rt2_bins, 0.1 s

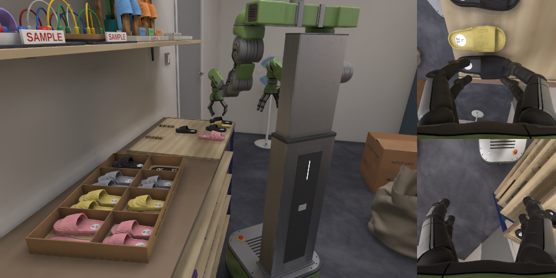R 357 -158 162, 0 0 -100, 0 100 0, 126, tips 18 -74 147, 18 74 147, -18 74 147, -18 -74 147. L 606 77 86, -7 -8 -99, 62 78 -10, 57, tips 18 36 146, 18 -37 146, -18 -37 147, -18 37 147. Base. Camera -986 853 575, 85 -38 -36, -40 -92 1

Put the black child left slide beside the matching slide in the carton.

0 128 128 128 128 128 128 0 128 128 128 128 128 128 128 128 128 128 128 128 128 128 128 128 128 128 138 128 128 128 128 128 128 128 128 128 128 128 128 132 124 128
